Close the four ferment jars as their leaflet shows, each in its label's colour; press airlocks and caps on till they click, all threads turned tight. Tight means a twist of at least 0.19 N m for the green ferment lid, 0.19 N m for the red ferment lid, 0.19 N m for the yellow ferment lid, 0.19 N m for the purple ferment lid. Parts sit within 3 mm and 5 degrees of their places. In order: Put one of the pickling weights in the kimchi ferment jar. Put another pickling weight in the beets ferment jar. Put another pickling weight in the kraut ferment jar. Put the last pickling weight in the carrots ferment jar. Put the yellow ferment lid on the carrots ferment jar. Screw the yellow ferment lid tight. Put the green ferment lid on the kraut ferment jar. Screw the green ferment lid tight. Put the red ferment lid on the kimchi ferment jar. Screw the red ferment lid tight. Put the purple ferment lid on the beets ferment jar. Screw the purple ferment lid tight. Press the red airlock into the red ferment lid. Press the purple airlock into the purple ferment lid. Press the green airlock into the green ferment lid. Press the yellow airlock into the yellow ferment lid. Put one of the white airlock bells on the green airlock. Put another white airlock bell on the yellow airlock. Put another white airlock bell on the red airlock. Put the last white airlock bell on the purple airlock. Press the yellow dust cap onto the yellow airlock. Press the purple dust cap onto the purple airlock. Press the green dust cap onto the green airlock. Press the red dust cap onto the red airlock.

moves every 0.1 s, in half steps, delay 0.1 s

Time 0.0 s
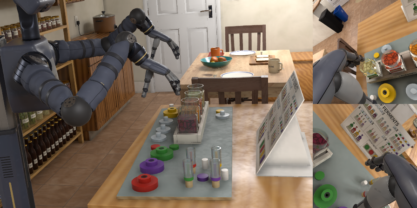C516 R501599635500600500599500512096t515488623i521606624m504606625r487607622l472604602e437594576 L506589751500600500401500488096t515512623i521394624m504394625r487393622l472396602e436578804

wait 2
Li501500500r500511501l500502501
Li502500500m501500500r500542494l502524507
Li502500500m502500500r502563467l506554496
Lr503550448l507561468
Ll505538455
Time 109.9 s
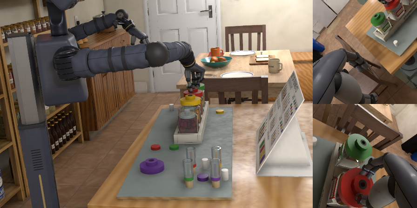C516 R536625741500600500549500587035t513521624i525571626m507571625r490543556l478541551e499566644 L475595837501600500410501544056t516489624i523418626m506418625r490460566l479461559e378568850

R497498500500528500500e499480506
R497498500499522498500
Rt516536487i496481494m498482493
hold
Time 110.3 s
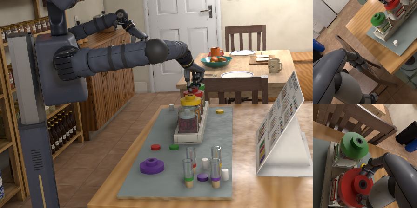C516 R536625742500600500560500580034t511521624i525571625m507571625r490543556l478541551e499564645 L475595837501600500410501544056t516489624i523418626m506418625r490460566l479461559e378568850

hold
R499496498t510519496i498490498m499491497
Rt499500500i501500500m501500500
Rt500498500i500501500m501502500
R499494498t501497500i500502500m501503500
R499484498t501497500i500503500m500503500
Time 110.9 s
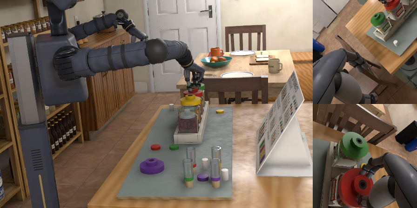C516 R536624741500600500560500580039t510519624i525573626m507574626r490543556l478541551e499563645 L475595837501600500410501544056t516489624i523418626m506418625r490460566l479461559e378568850

R499468498t502493500i500507500m500507500r500499502l500499501
R496446488500498500500t503491500i499511500m499510500r500497503l501497503
R489430473500496500500t503493500i499508500m499507500r500498506l500498505
R478436441500490500500t502497500r500499504e479472438
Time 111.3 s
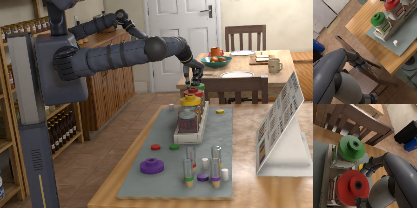C516 R535615740501600500560500580056t513511624i525582626m507582626r490541559l479539553e498559642 L475595837501600500410501544056t516489624i523418626m506418625r490460566l479461559e378568850

R466456412500482500500l500500502e468484408
R460482391501478502500t501500500r500500502l501500502e460504394
R456502384500474503500r500500502
R456518384498472501500r500500502
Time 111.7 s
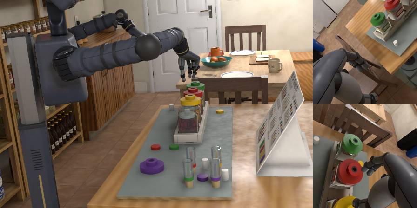C516 R528608720501600500549499587059t514510624i524584626m506584626r490540563l479539557e490559620 L474595837501600500410501544056t516489624i523418626m506418625r490460566l479461559e378568850

R458526386498470501500r500500502l500500502
R456530387500470503500r500500502
R456530387500470503500r500500502
R458532386498472501500e420524425
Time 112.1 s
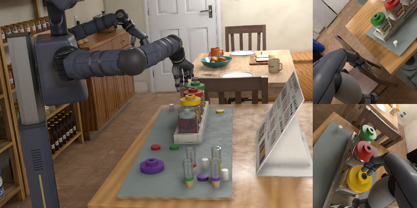C516 R519613696501600500529500596059t515510624i524584626m506584626r490540565l479539559e475567599 L475595837501600500410501544056t516489624i523418626m506418625r490460566l479461559e378568850

R459532387500472500500e415518432
R457532388500470500500
R456532387498470501500
R458532386498470501500
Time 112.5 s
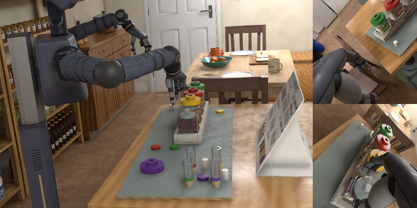C516 R510619671501600500508500600059t515510624i524584626m506584626r490540566l479539559e457571586 L474595837501600500410501544056t516489624i523418626m506418625r490460566l479461559e378568850

R458532386498472501500
R458534386500472503500
R458534386500470503500
R459538387498470501500
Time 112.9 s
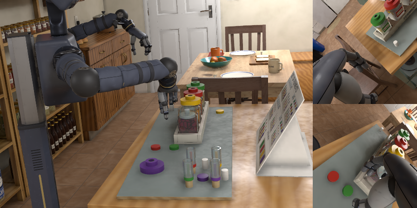C516 R502626647501600501486499599059t515510624i524584626m506584626r490540566l479539559e441573580 L474595837501600500410501544056t516489624i523418626m506418625r490460566l479461559e378568850

R459542390498472501500
R458550393498474501500
R462558397498478501500
R471564418498486501500e479506496 Le498500501
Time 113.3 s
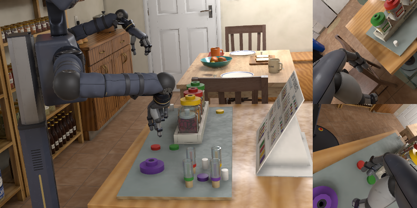C516 R493635624501600501467499594059t515510624i524584626m506584626r490540566l479539559e431573577 L474595837501600500410501544056t516489624i523418626m506418625r490460566l479461559e378568850

R478564443498492501500
R489550470
R496534488
R498518497497498500500
